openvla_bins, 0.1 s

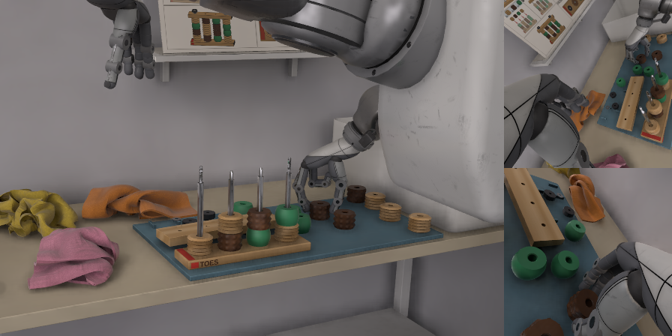R 136 75 1527, -3 97 25, -92 -13 36, 37, tips 14 23 134, 26 75 136, 7 76 136, -11 44 71. L -182 -140 1145, -3 97 25, -21 24 -95, 104, tips 9 10 133, 25 -112 135, 6 -113 135, -11 -113 131. Base. Camera 1288, 3 -97 -25

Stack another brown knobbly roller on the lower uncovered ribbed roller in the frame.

128 128 128 128 128 128 48 128 131 127 128 127 128 128 127 128 128 128 127 128 128 128 128 128 128 255 128 128 128 128 128 128 128 128 128 128 128 128 128 128 128
